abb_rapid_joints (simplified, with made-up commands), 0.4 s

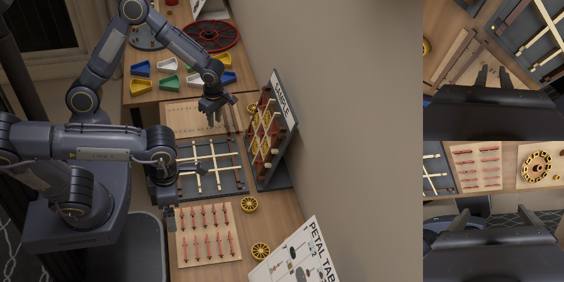R joints 4 -7 1 111 -20 76 1, 322 -308 238, 0 0 -100, 0 -100 0, 110. L joints 1 39 8 95 -32 53 -25, 496 180 59, 0 0 -100, -78 -62 0, 26. Torso joints 434. Base. Camera 372 -904 1073, 7 69 -72, 99 -13 -3
T_ROB_R: MoveAbsJ [4.3,-7.2,0.5,110.5,-20.5,76.2,1.1], v10, fine, tool0;
T_ROB_R: g_MoveTo 110.0;
T_ROB_L: MoveAbsJ [0.5,38.6,8.4,95.0,-32.1,53.4,-24.5], v10, fine, tool0;
T_ROB_L: g_MoveTo 26.2;
Set_torso [433.8];
Set_base [0.0,0.0,0.0];

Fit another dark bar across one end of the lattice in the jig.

T_ROB_R: MoveAbsJ [4.3,-7.2,0.6,110.4,-20.5,76.4,1.1], v10, fine, tool0;
T_ROB_L: MoveAbsJ [9.2,40.0,13.4,89.9,-35.5,56.4,-45.9], v150, fine, tool0;
Set_torso [432.9];
Set_base [0.0,-0.1,0.0];
